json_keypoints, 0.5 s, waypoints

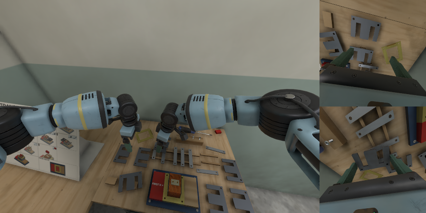R 532 -14 59, 7 15 -99, -92 38 -1, 95. L 524 127 93, 0 0 -100, 99 -16 0, 106. Head 0 38. Camera 182 0 564, 79 0 -62, 0 -100 0
{"right": {"points": [523.5, -32.5, 176.8, 585.7, -36.1, 59.1, 479.1, 7.8, 57.9]}, "left": {"points": [524.2, 126.7, 212.6, 586.6, 116.4, 92.7, 462.3, 137.1, 92.5]}, "head": [0.000, 0.665]}

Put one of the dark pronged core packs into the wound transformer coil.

{"right": {"points": [351.7, -9.6, 173.8, 407.9, 2.1, 56.0, 304.3, 19.0, 55.0]}, "left": {"points": [524.0, 126.7, 213.1, 586.5, 116.6, 93.2, 462.2, 137.2, 93.0]}}
